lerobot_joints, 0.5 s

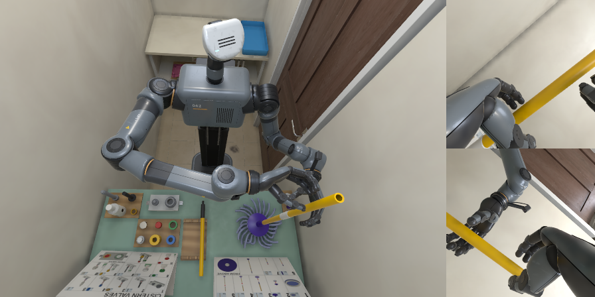R joints 91 37 -71 94 -2 14 9, 509 257 1550, 61 79 0, -79 61 0, 36, tips 17 21 124, 26 73 125, 6 73 125, -15 73 121. L joints -1 18 22 142 50 -55 78, 527 289 1430, 57 -82 0, -82 -57 -2, 60, tips 17 -8 123, 27 -84 125, 6 -85 124, -16 -85 121. Torso joints 892. Base. Camera 616 6 2051, -44 5 -90, -1 100 6
{"right_j1.pos": 91.0, "right_j2.pos": 37.3, "right_j3.pos": -71.4, "right_j4.pos": 94.4, "right_j5.pos": -1.6, "right_j6.pos": 14.1, "right_j7.pos": 8.5, "right_grip.pos": 37, "right_thumb_x.pos": 17.0, "right_thumb_y.pos": 20.7, "right_thumb_z.pos": 123.7, "right_index_x.pos": 25.9, "right_index_y.pos": 73.0, "right_index_z.pos": 125.2, "right_middle_x.pos": 5.6, "right_middle_y.pos": 72.6, "right_middle_z.pos": 124.6, "right_ring_x.pos": -14.9, "right_ring_y.pos": 72.6, "right_ring_z.pos": 121.3, "left_j1.pos": -1.3, "left_j2.pos": 18.2, "left_j3.pos": 22.0, "left_j4.pos": 142.0, "left_j5.pos": 49.8, "left_j6.pos": -54.9, "left_j7.pos": 77.8, "left_grip.pos": 63, "left_thumb_x.pos": 16.6, "left_thumb_y.pos": -7.8, "left_thumb_z.pos": 123.1, "left_index_x.pos": 27.0, "left_index_y.pos": -84.4, "left_index_z.pos": 125.0, "left_middle_x.pos": 5.6, "left_middle_y.pos": -85.0, "left_middle_z.pos": 124.4, "left_ring_x.pos": -16.0, "left_ring_y.pos": -85.0, "left_ring_z.pos": 121.0, "t1.pos": 892.4, "forward.pos": 0.0, "left.pos": 0.0, "turn_left.pos": 0.0}

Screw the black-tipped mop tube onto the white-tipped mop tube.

{"right_j1.pos": 84.4, "right_j2.pos": 40.0, "right_j3.pos": -72.1, "right_j4.pos": 104.6, "right_j5.pos": -4.2, "right_j6.pos": 0.8, "right_j7.pos": 10.0, "right_grip.pos": 37, "right_thumb_x.pos": 17.1, "right_thumb_y.pos": 20.7, "right_thumb_z.pos": 123.8, "right_index_x.pos": 26.0, "right_index_y.pos": 72.9, "right_index_z.pos": 125.2, "right_middle_x.pos": 5.6, "right_middle_y.pos": 73.3, "right_middle_z.pos": 124.6, "right_ring_x.pos": -15.0, "right_ring_y.pos": 72.6, "right_ring_z.pos": 121.2, "left_j1.pos": 0.3, "left_j2.pos": 19.1, "left_j3.pos": 22.5, "left_j4.pos": 142.3, "left_j5.pos": 49.4, "left_j6.pos": -56.3, "left_j7.pos": 79.6, "left_grip.pos": 63, "left_thumb_x.pos": 16.7, "left_thumb_y.pos": -7.9, "left_thumb_z.pos": 123.1, "left_index_x.pos": 26.8, "left_index_y.pos": -84.6, "left_index_z.pos": 125.0, "left_middle_x.pos": 5.6, "left_middle_y.pos": -84.8, "left_middle_z.pos": 124.4, "left_ring_x.pos": -15.8, "left_ring_y.pos": -85.2, "left_ring_z.pos": 121.0, "t1.pos": 893.5, "forward.pos": 0.0, "left.pos": 0.0, "turn_left.pos": 0.0}
